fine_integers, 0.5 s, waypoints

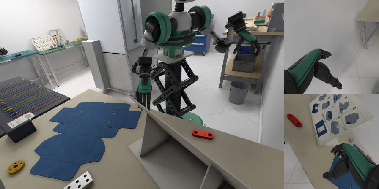R 303 -499 892, 0 1 -100, 73 -68 -1, 76, tips 15 1 125, 21 92 126, 4 92 126, -13 93 122, -27 93 108. L 424 166 1015, 0 0 -100, -100 0 0, 96, tips 15 12 123, 21 -106 124, 4 -106 125, -12 -107 122, -28 -104 102. Base. Camera 845 -845 1333, -74 43 -51, 55 83 -11
30295,-49856,89241,-28742,-12515,38,7617,1465,115,12452,2094,9224,12594,372,9239,12576,-1296,9268,12202,-2750,9268,10796,42383,16606,101545,22197,-22200,-35,9600,1513,1202,12308,2107,-10568,12422,402,-10622,12529,-1249,-10689,12154,-2810,-10440,10220,0,0,0

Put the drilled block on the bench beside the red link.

30477,-53272,91452,-26979,-15933,78,7610,1472,124,12455,2092,9243,12592,375,9258,12577,-1290,9228,12197,-2780,9427,10730,42424,16590,101585,22215,-22211,4,9600,1513,1202,12308,2107,-10568,12422,402,-10622,12529,-1249,-10689,12155,-2810,-10440,10220,-5,33,-1
